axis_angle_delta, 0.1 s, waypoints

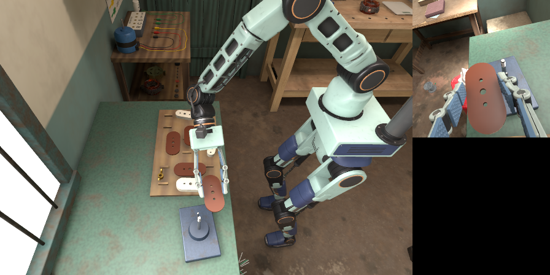R 484 275 154, -14 77 -63, 99 16 -2, 57. Base. Camera 533 640 814, -4 -65 -76, -100 2 3

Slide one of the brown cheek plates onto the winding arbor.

position: 0.5 1.5 0.0; gripper: 4.5
base: 0.0 0.0 0.0
